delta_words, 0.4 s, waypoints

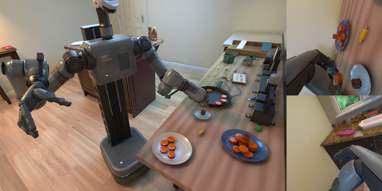R -299 284 359, 79 46 -40, -49 9 -87, 96, tips 17 -13 122, 29 106 123, 6 107 125, -18 107 121. L 280 487 653, 55 76 34, -63 11 77, 15, tips 16 -25 123, 26 -69 125, 6 -44 68, -13 -41 60. Camera 576, -4 54 84, 100 7 0

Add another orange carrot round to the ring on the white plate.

R right 0 L left 97 down 2 near 113 cw 22 close 15t501496499i500504499m500500500r500499500
